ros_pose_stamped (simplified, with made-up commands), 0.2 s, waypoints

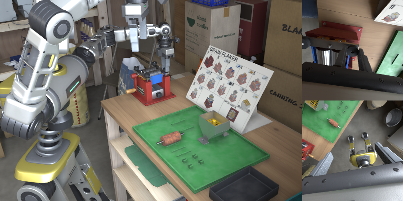R 339 38 507, 0 0 -100, 0 -100 0, 110. L 325 633 165, 0 0 -100, 59 -81 0, 28. Base. Camera 564 -904 817, -18 86 -48, 98 18 -5
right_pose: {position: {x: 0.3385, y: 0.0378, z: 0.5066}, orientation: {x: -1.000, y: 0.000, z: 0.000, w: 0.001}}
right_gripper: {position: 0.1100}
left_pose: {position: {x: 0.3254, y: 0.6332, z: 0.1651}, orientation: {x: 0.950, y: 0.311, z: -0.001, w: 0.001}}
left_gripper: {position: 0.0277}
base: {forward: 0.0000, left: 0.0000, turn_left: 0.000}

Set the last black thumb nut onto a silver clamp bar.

right_pose: {position: {x: 0.3393, y: 0.0387, z: 0.5063}, orientation: {x: -1.000, y: 0.000, z: 0.000, w: 0.001}}
left_pose: {position: {x: 0.3268, y: 0.6337, z: 0.1621}, orientation: {x: 0.998, y: 0.059, z: 0.000, w: 0.002}}
left_gripper: {position: 0.0000}
